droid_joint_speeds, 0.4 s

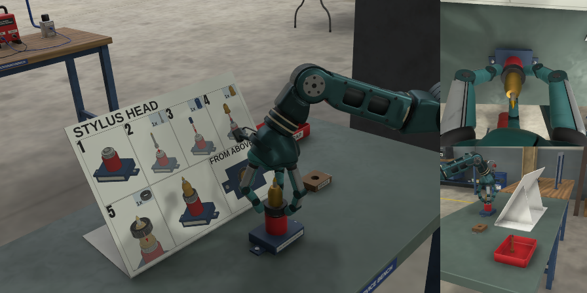R joints -43 38 73 12 -73 163, 475 401 944, 0 0 -100, -49 -87 0, 44, tips 0 -32 152, 25 14 152, -27 16 152. Torso joints 724. Camera -39 997 1448, 67 -60 -43, -70 -71 -8

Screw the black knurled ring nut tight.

[-0.01, 0.06, 0.18, -0.04, -0.21, 0.07, 0.42, 0.000, -0.050, 0.003, 0.063, 0.037, 0.002, -0.046, 0.025, 0.001, 0.000]
